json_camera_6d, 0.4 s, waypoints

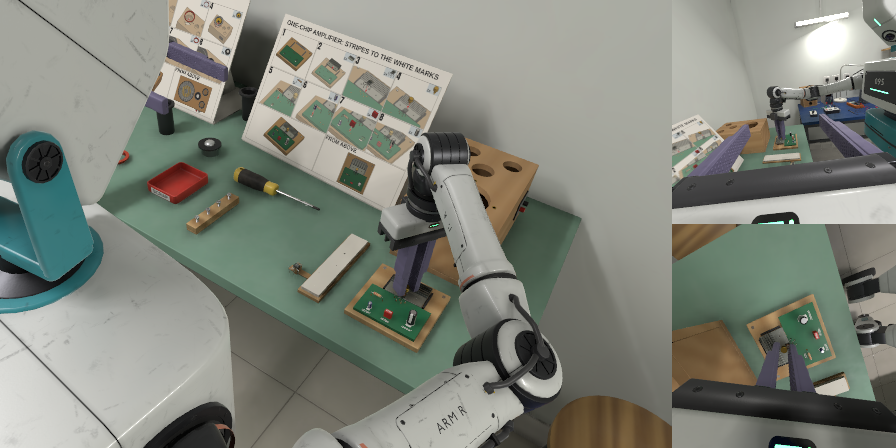R 119 101 871, -9 75 65, -90 22 -38, 17. L -223 -211 799, 87 43 -27, -48 53 -70, 128. Base. Camera 1469, 9 -76 -65
{"right": {"position": [0.119, 0.101, 0.871], "rotation": [0.426, 0.621, -0.658, -0.900, 0.215, -0.380], "gripper": 0.017}, "left": {"position": [-0.223, -0.211, 0.799], "rotation": [0.154, -0.731, -0.665, -0.477, 0.534, -0.698], "gripper": 0.128}, "base": [0.000, 0.000, 0.000]}

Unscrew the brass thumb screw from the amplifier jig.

{"right": {"position": [0.120, 0.102, 0.871], "rotation": [0.534, 0.590, -0.606, -0.840, 0.289, -0.458], "gripper": 0.000}, "left": {"position": [-0.223, -0.211, 0.799], "rotation": [0.154, -0.731, -0.665, -0.477, 0.534, -0.698], "gripper": 0.128}, "base": [0.000, 0.000, 0.000]}
